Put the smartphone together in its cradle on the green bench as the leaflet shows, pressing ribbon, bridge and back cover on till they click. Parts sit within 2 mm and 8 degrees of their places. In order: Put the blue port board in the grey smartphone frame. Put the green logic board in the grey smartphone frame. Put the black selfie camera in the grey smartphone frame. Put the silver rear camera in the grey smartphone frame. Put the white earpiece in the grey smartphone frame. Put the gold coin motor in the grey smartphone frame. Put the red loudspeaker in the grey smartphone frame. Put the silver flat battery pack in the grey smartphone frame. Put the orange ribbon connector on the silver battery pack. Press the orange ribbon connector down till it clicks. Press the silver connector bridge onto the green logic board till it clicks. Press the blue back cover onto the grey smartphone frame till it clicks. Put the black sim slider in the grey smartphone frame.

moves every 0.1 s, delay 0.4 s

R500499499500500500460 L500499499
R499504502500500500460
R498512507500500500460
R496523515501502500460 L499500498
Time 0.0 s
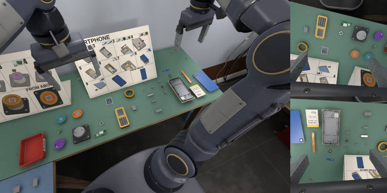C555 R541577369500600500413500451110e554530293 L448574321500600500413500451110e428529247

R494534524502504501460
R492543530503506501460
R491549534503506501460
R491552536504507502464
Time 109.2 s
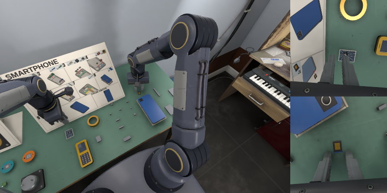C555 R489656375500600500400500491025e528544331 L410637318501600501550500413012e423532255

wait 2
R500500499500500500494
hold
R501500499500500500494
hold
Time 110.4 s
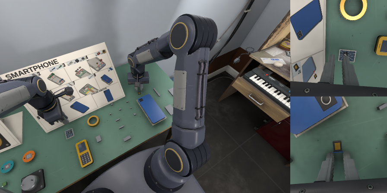C555 R490656375500600500400500491016e528544331 L410637318501600501550500413012e423532255

R503474469499470500500
R505481459499463499500
R506489455499462499500
R506495453499461499500
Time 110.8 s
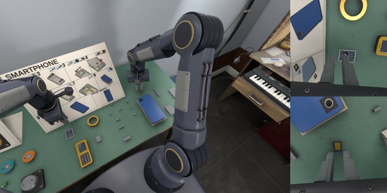C555 R490648373500600500401500487016e532540325 L410637318501600501550500413012e423532255

R506498452499461499500
R505500453499462499500
R505500452499461499500
R506500452499461499500
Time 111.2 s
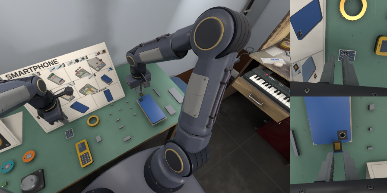C555 R492641356501600500422500438016e540534315 L410637318501600501550500413012e423532255

R506501453499461499500
R505505454500461499500
R505509459500462499500
R505515476500462499500
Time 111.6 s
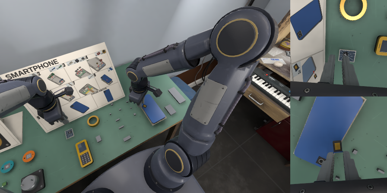C555 R494641336502600500468501405016e546532307 L410637318501600501550500413012e423532255

R505520492499464499500
R504517500499477500500
R504509501500492500500
hold
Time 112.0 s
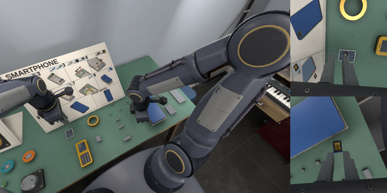C555 R496644319504600502524501403016e548531303 L410637318501600501550500413012e423532256

hold
hold
R501500500
R501500500
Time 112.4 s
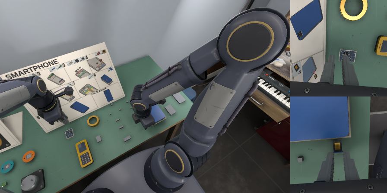C555 R498650318504600502550500414016e545532307 L410637318501600501550500413012e423532255

R502499501
R502499501
R503500501500501500500
R503500501
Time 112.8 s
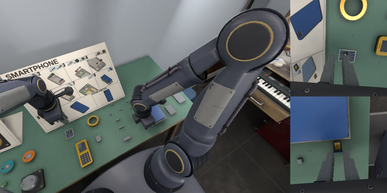C555 R498650319504600502550500413016e545532307 L410637318501600501550500413012e423532255

R504499501
R505499502
R505500503
R505500502
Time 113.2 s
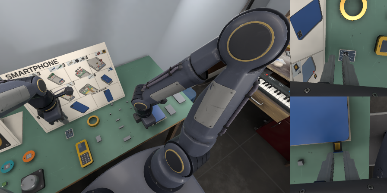C555 R499650319504600502549500413016e546532307 L410637318501600501550500413012e423532255

R505499502
R505499502
R505499502
R504500502
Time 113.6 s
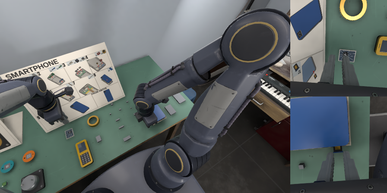C555 R501650320504600502549500413016e547532306 L410637318501600501550500413012e423532256

hold
R502499500
R502499500
hold
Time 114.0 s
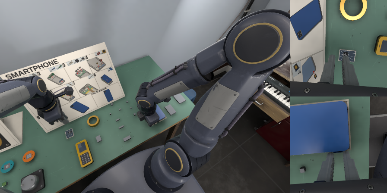C555 R503650322504600502549500413016e548531305 L410637318501600501550500413012e423532256

R501500500
hold
hold
R501500500501500500515
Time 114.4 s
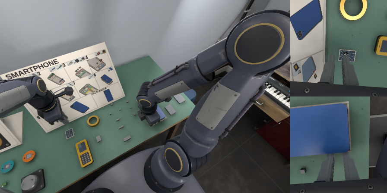C555 R503650322504600502549500413016e549531304 L410637318501600501550500413012e423532256

R501500500501500500512
hold
hold
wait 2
R501499499
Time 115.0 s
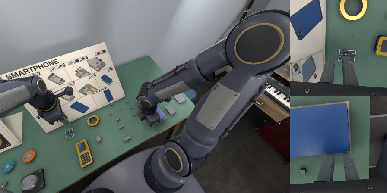C555 R503650322504600502549500413016e549531304 L410637318501600501550500413012e423532256

R500496498
R498492498
R496483497
R493474495
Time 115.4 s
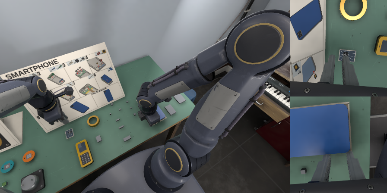C555 R503650322504600502549500413028e549531304 L410637318501600501550500413012e423532255

R485469490
R478470486
R479476487
R484483490
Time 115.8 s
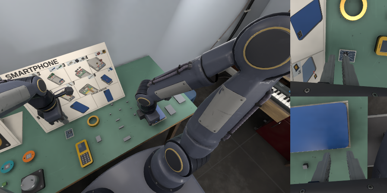C555 R501643321504600503549501413028e552530298 L410637318501600501550500413012e423532255

R491492494
R497498497
hold
hold
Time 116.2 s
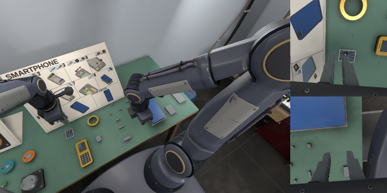C555 R494634317504600503549501413028e553530296 L410637318501600501550500413012e423532256

hold
hold
hold
hold
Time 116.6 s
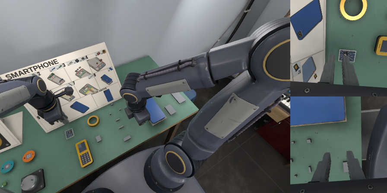C555 R492632316504600503549500413028e552530296 L410637318501600501550500413012e423532256

hold
hold
hold
hold
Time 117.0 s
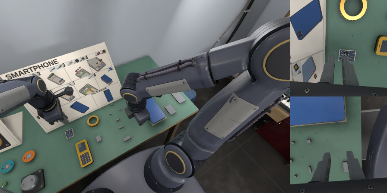C555 R492632316504600502549500413028e553530296 L410637318501600501550500413012e423532256

hold
hold
hold
hold
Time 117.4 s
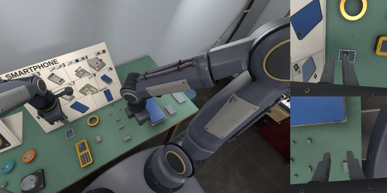C555 R492632316504600502549500413028e553530296 L410637318501600501550500413012e423532256

done
